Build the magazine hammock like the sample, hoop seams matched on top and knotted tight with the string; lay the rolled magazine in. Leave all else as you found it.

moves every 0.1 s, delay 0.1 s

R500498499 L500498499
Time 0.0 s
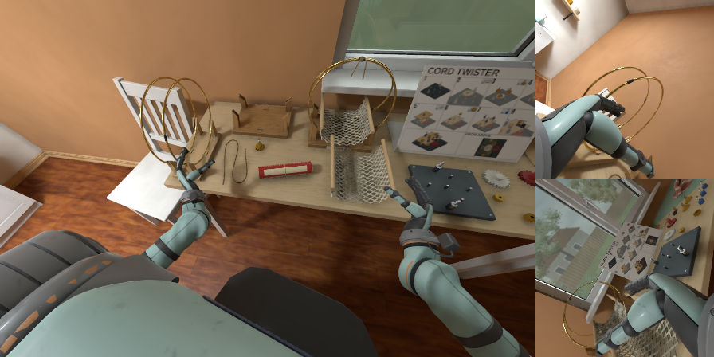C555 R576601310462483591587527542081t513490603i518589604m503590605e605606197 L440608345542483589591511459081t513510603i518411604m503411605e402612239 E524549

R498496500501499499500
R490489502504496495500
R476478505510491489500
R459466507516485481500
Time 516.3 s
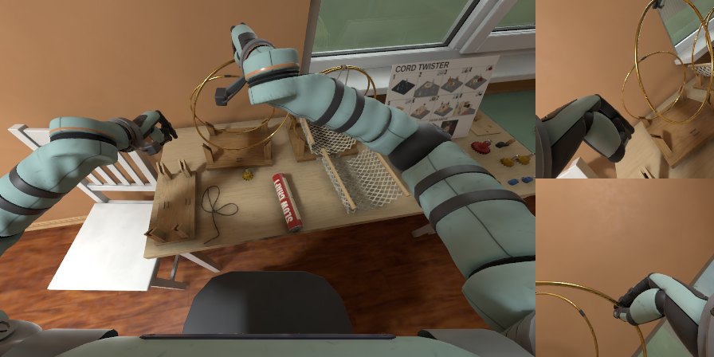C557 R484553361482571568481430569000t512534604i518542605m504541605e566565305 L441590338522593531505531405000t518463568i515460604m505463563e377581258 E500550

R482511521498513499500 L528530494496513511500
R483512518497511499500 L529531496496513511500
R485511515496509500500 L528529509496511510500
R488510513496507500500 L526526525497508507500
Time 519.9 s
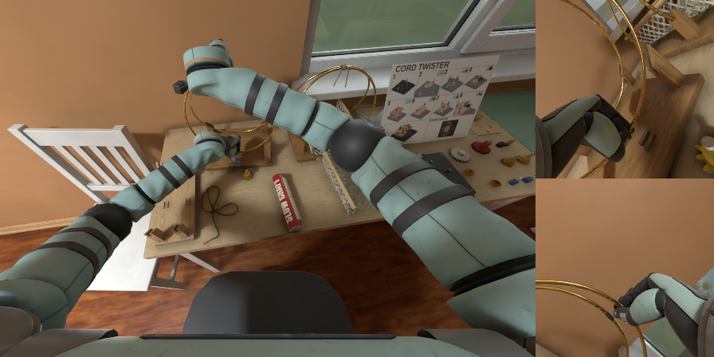C557 R471567377501581559498441581000t513534604i518542605m503541603e539561304 L471639368505598518471519406000t518463568i514459605m505463563e413598282 E500550

R502503497 L501501497
R502502498 L501500497
R501500498m501500500 L501499497
R501500498i500495498 L501500497
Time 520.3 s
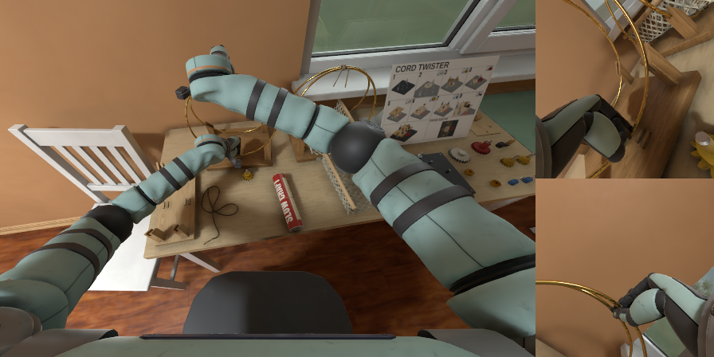C557 R471570377501581559498441581000t512533604i518541605m503540604e540563303 L471640367505598518471519406000t518463568i515460604m505463563e414599281 E500550

R501500498
R501501498 L501500498
R501501497
R501500496
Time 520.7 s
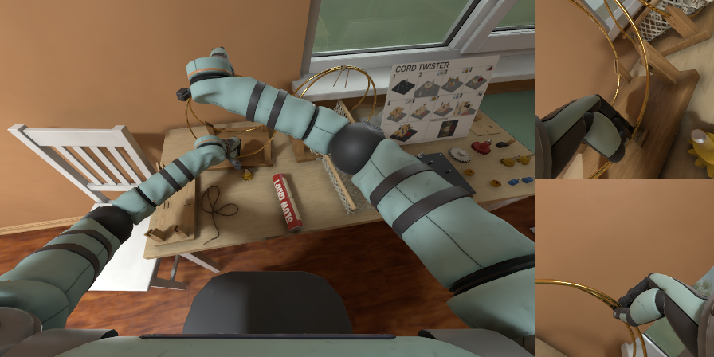C557 R471571377501581559498441581000t513533604i518541605m504541604e540563303 L471641367505598518471519406000t518463568i515460604m505463563e414600280 E500550

hold
R501500497
hold
hold
R501501498 L501499500
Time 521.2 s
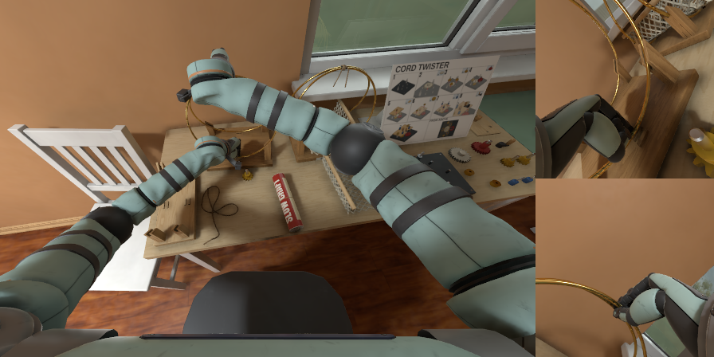C557 R471571377501580559498441580000t513534604i519542606m504541604e540563303 L471641367505598518471519406000t518463568i515460604m505463563e414600280 E500550

R501502499
R500502499 L500499500
R500503499 L500499500
hold
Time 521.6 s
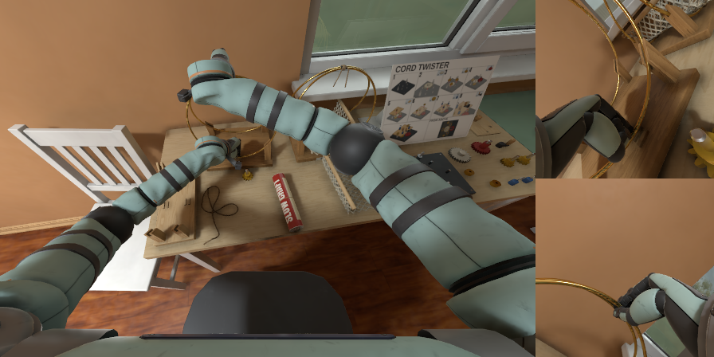C557 R471572378501580560498440580000t513534604i519543606m504542605e539563303 L471642367505598518471519406000t518463568i515460604m505463563e414600281 E500550

Rt501506498i498491496m499497498
hold
R501501497
hold
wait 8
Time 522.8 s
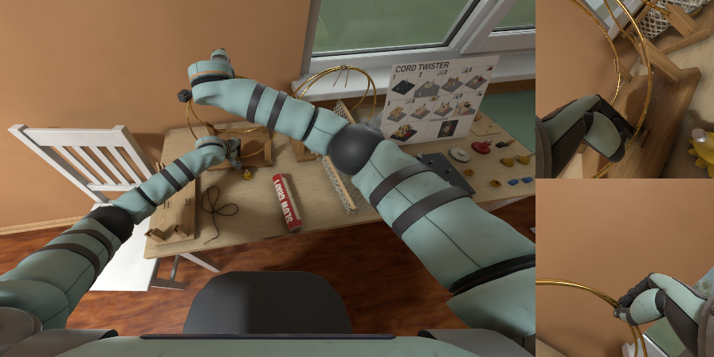C557 R471572378501580560498440580000t513534604i518544606m503542605e540563303 L471642367505598518471519406000t518463568i515460604m505463563e414600281 E500550

hold
hold
Rt500506498m501496498
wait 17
R501502498t500504499i499493498m500498499
R501503499t500501500i500498500m500499500
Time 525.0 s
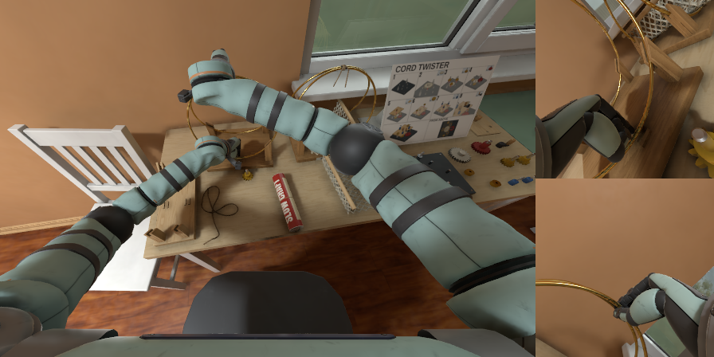C557 R471572378501580560498441580000t512534604i518543606m504542605e540564303 L471642367505598518471519406000t518463568i515460604m505463563e414600281 E500550

R501504499t500499500i500501500m500501500
R501504499t500498500i500501500m500501499
R501504500t500498500i500501500m500501499
R501504501t500498500i500502500m500501499
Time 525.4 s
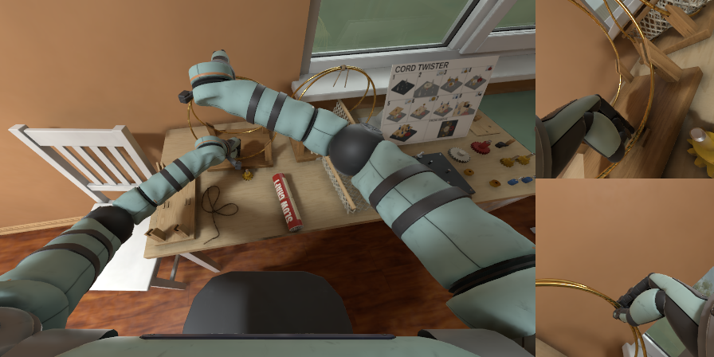C557 R471572378500580560498440580000t512532605i518546606m504544606e539564304 L471642368505598518471519406000t518463568i515460604m505463563e414600281 E500550

Rt500494500i500507500m500506499
R501503500t500488500i500515499m500514500 L501497500
R501498496t501488500i500518496m500516499 L501489502
R501491492t501493500i499517495m500510500 L500480502
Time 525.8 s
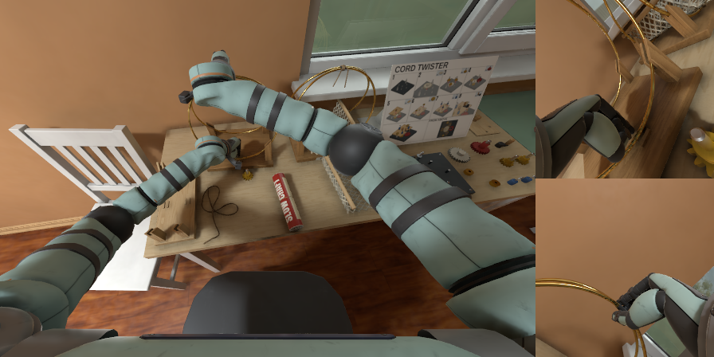C557 R471573379500580560498440580007t512529604i518548607m504548605e539564304 L471642368505598518471519406000t518463568i515460604m505463563e414600282 E500550

R501485489i500510497m500503500 L501476491
R501482486i500500501 L503476476e487499494
R501477482i500495502m500498500 L502476464
R503473479i500494502e502495502 L500477456
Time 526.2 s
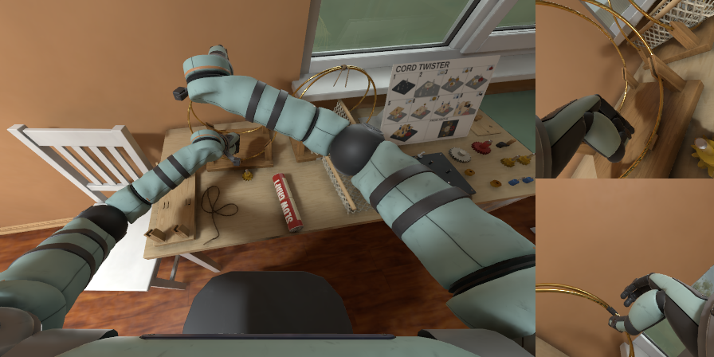C557 R471568374501581559498441581030t513520604i518565604m504560605e540564303 L472632363505598518472519406000t518463568i515460604m505463563e410598280 E500550

R513474476 L494479454
R525477475 L487481454
R536484477 L484483456
R543492480e531518499 L483485460
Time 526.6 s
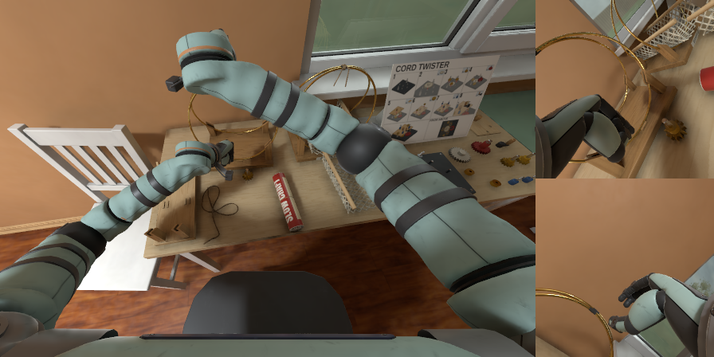C557 R476557364500581559498441581026t513520604i518559606m504559605e544565304 L469623344506598519472520406000t518463568i515461604m505463563e401600271 E500550

R544495482e532517498 L486488467
R540496483e527516496 L490490476
R532497486e521513496 L495495487
R523498490
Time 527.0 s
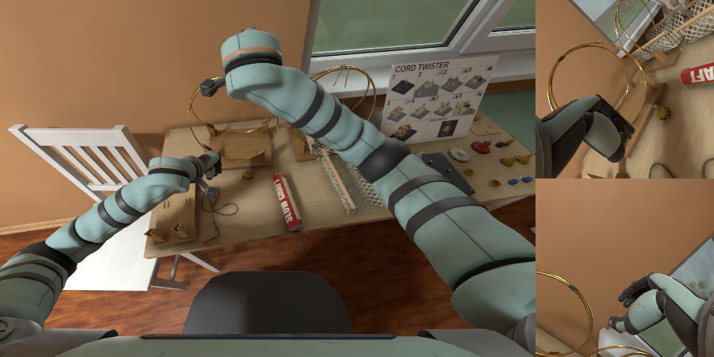C557 R493555357500580559498441580026t513520604i518559606m504559605e557573303 L462618331506598519471520406000t518463568i515461604m505463563e392599262 E500550

R513499495 L500499499
hold
hold
hold
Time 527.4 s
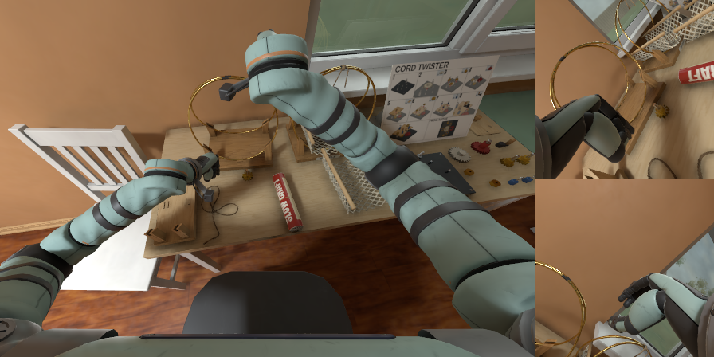C557 R499554354500581559498441581026t513520604i518559606m504559605e560576302 L461618330505598518471519406000t518463568i515461604m505463563e391599261 E500550

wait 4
R501499499
hold
hold
hold
Lt500500502i499497501
R501498499 Lt499501515i498485504
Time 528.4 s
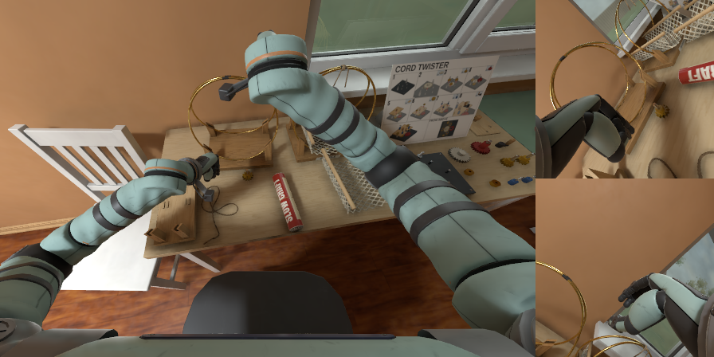C557 R499555354501581559498441581026t513520604i518559606m504559605e560576302 L461618330505598518471519406000t518463568i515461604m505463563e391599261 E500550

Lt498516532i498471504
Lt496536535i499462501
Lt496545523i500464498
Lt497536507
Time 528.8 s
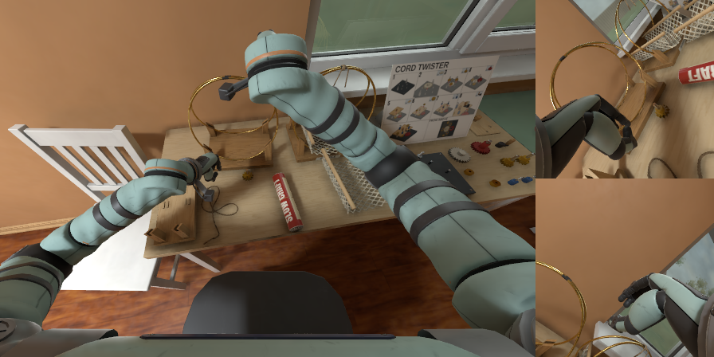C557 R499554354501581559498441581026t513520604i518559606m504559605e560576302 L461618330505598518471519406011t515474596i513437608m505463563e391599261 E500550

Lt499518499i500486497
Lt500508498
hold
hold
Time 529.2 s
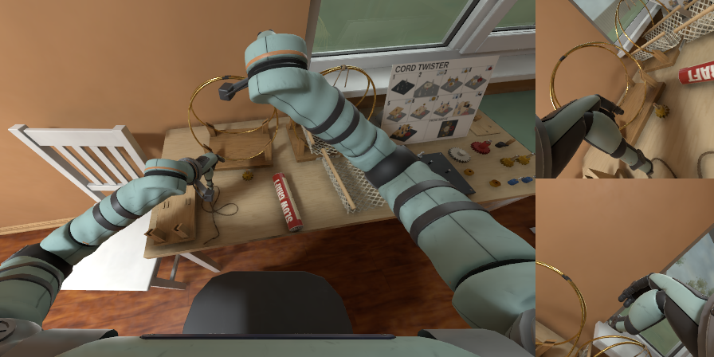C557 R499554354501581559498441581026t513520604i518559606m504559605e560576302 L461618330505598518471519406058t513509604i513413605m505463563e391599261 E500550

L501500496500505500500t500493501i500509499
L501501493499510501500t500490499i500515492
L500502489499514502500t500488495i500516488
L500502488499516503500t500488488i500511488
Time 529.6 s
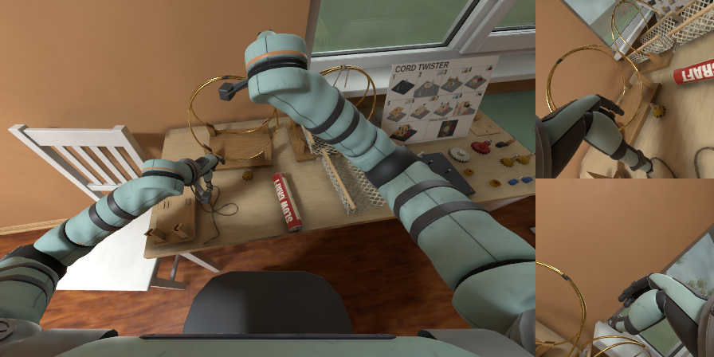C557 R499554354501581559498441581026t513520604i518559606m504559605e560576302 L462619328506598517464518408050t513505604i513421603m505463563e389597261 E500550

L500503487498518503500t500489487i501510493
L500503487498518503500t500489491i501511498
L500503487498518503500t501489496i501508500
L501502487498518503500t501490498i500505500
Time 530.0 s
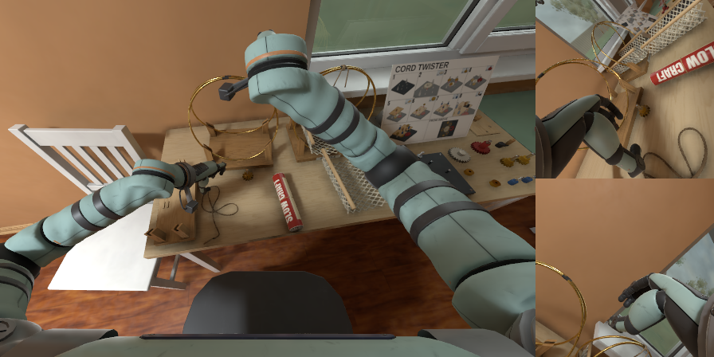C557 R499554354501581559498441581026t513520604i518559606m504559605e560576302 L461621324506599514444515419031t513492593i513434592m505463563e383590259 E500550

L500502487498518503500t500495499i500503500
L500503487498518503500
L500503487498518503500
L501503488498518503500t500499500
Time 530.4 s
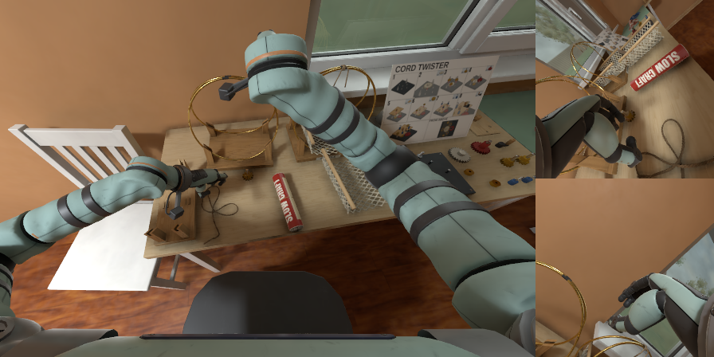C557 R499554354501581559498441581026t513520604i518559606m504559605e560576302 L461623317504599510421509439017t514482590i514441592m505463563e379583260 E500550

L501503487498518503500
L501503487498518503500
L500503487498518503500t500499500i500504499m500500499
L500503487498518503500t500498500i500501500m501500500
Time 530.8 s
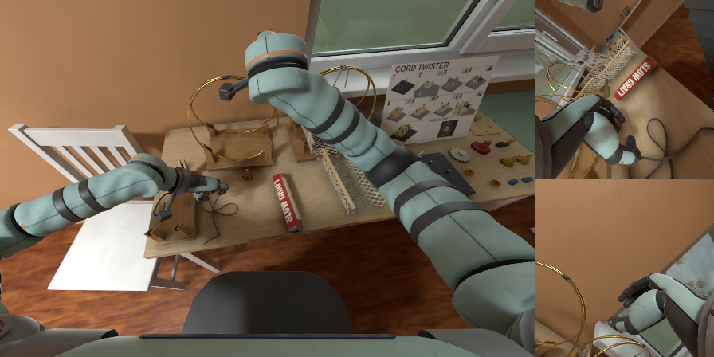C557 R500554354501581559498441581026t513520604i518559606m504559605e561576302 L461625312502600507407504463016t514481590i514441592m505463563e377578262 E500550

L501503487498518503500t500497499i500503499m500500499
L501503487498518503500t501499500i500499500m500500501
L501502487498518503500
L501502486498518503500
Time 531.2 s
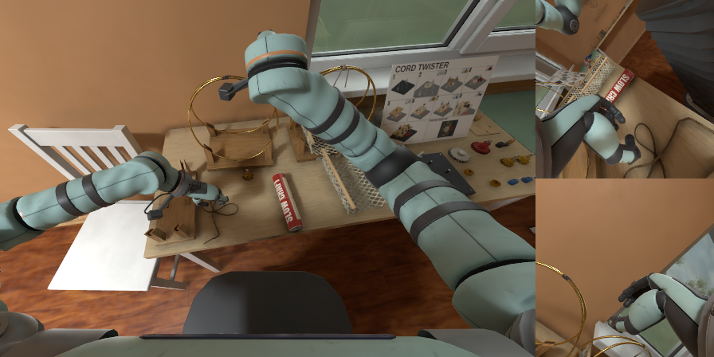C557 R500554354501581559498441581026t513520604i518559606m504559605e560576302 L461627307499600504401499490013t514479590i514444591m505463562e378576264 E500550

L501503487499517503500
L501504487499516503500
L500509485498514502500
L500515483498510502500m500500499
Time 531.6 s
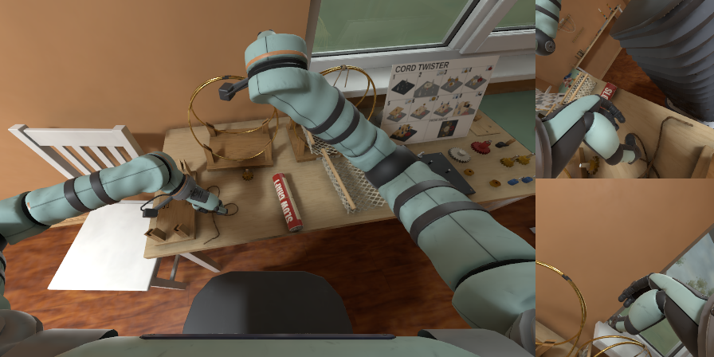C557 R499554354501581559498441581026t513520604i518559606m504559605e560576302 L460629301495600503401495516014t514479590i514442591m505463563e379576267 E500550

L500519482499505501500
L500521482500502500500
L500520484
L501517487
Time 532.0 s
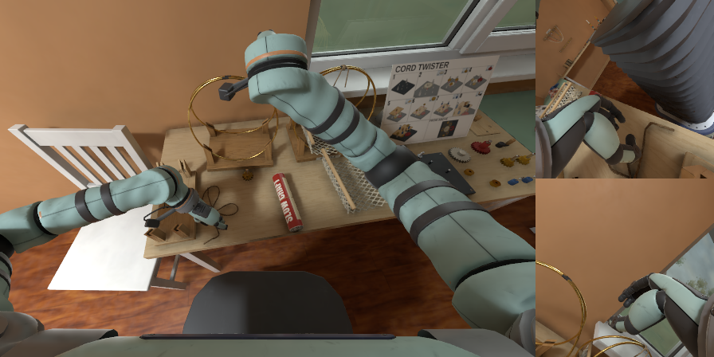C557 R499554354501581559498441581026t513520604i518559606m504559605e560576302 L460637294494600502404494526014t514479590i514442591m505463562e380580264 E500550

L501510492
hold
hold
hold
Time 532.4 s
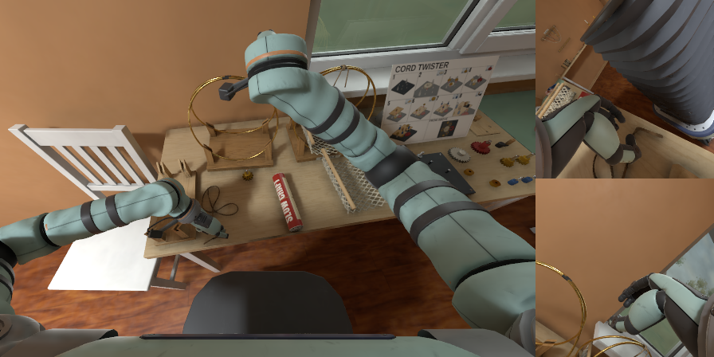C557 R499554354501581559498441581026t513520604i518559606m504559605e561576302 L460643290494600502404494526014t514479590i514442591m505463562e380583262 E500550

L500498498501504501500t500499500i500501500
L500498497501508502500t500496499i500504499m500500499
L500498497501511503500t500499500i500501500m500500501
L500498497502513504500t500495499i501504499m500500499
